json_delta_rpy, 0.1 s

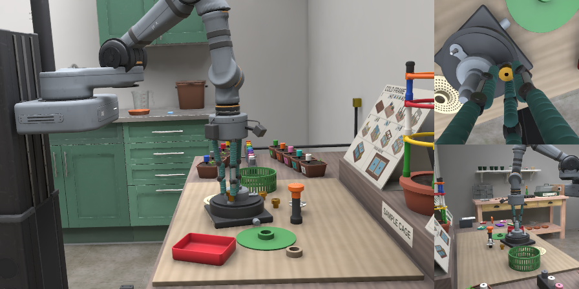R 495 -60 108, 0 0 -100, 29 -96 0, 25. Base. Camera 514 -1223 439, -4 98 -18, 100 4 -4

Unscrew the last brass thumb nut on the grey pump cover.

{"arm": {"grip": 0.16}}
